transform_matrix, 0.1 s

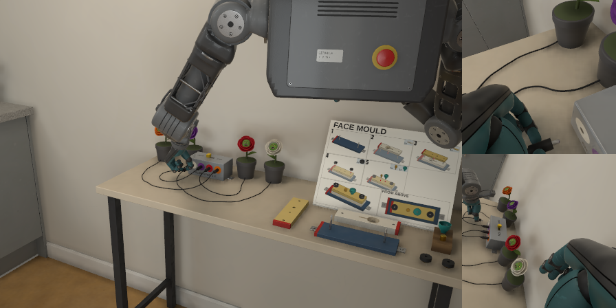R 391 -1 383, 0 0 -100, 81 59 0, 96, tips 15 -12 123, 21 106 124, 4 106 125, -13 107 122. L 550 471 33, 19 -42 -89, -33 -88 34, 2, tips 17 -34 107, 19 -57 108, 7 -45 63, -10 -43 57. Camera -984 141 661, 94 10 -33, 11 -99 2
right matrix: -0.589 0.808 -0.004 0.391 0.808 0.589 -0.003 -0.001 0.000 -0.005 -1.000 0.383; gripper: 0.096; thumb: 0.015 -0.012 0.123; index: 0.021 0.106 0.124; middle: 0.004 0.106 0.125; ring: -0.013 0.107 0.122
left matrix: 0.926 -0.328 0.189 0.550 -0.226 -0.880 -0.418 0.471 0.303 0.345 -0.888 0.033; gripper: 0.002; thumb: 0.017 -0.034 0.107; index: 0.019 -0.057 0.108; middle: 0.007 -0.045 0.063; ring: -0.010 -0.043 0.057

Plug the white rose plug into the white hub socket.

right matrix: -0.588 0.809 -0.004 0.391 0.809 0.588 -0.003 -0.001 0.000 -0.005 -1.000 0.383
left matrix: 0.930 -0.312 0.196 0.557 -0.210 -0.885 -0.415 0.467 0.303 0.345 -0.888 0.032; gripper: 0.000; thumb: 0.018 -0.038 0.105; index: 0.019 -0.054 0.107; middle: 0.007 -0.044 0.066; ring: -0.010 -0.042 0.059
